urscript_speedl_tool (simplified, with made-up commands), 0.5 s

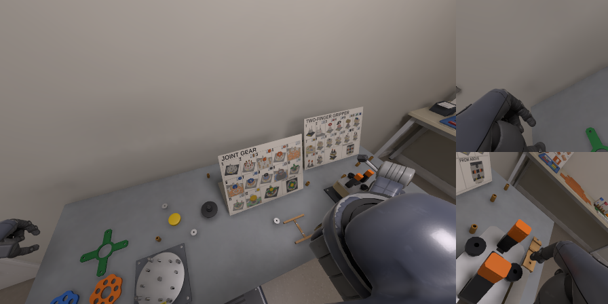R 610 589 321, 0 100 -2, 94 0 33, 96, tips 15 -11 123, 24 101 126, 7 105 125, -10 41 66, -21 39 59. L -541 474 119, -9 99 15, 50 17 -85, 14, tips 15 -26 124, 15 -68 125, 7 -43 74, -10 -40 66, -22 -39 59. Base. Head -20 46. Camera 726, 0 72 70, 100 0 0

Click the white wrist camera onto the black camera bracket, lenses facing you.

right: speedl(in_tool([0.085, -0.118, -0.149, -0.09, 0.03, -0.61]), a=5)
right: rq_move(0)
right: set_thumb([0.000, 0.000, 0.000])
right: set_index([0.000, 0.000, 0.000])
right: set_middle([0.000, 0.000, 0.000])
right: set_ring([0.000, 0.000, 0.000])
right: set_little([0.000, 0.000, 0.000])
left: speedl(in_tool([0.000, 0.000, 0.000, 0.00, 0.00, 0.00]), a=5)
left: rq_move(217)
left: set_thumb([0.000, 0.000, 0.000])
left: set_index([0.000, 0.000, 0.000])
left: set_middle([0.000, 0.000, 0.000])
left: set_ring([0.000, 0.000, 0.000])
left: set_little([0.000, 0.000, 0.000])
set_base([0.000, 0.000, 0.000])
set_head([0.00, 0.00])
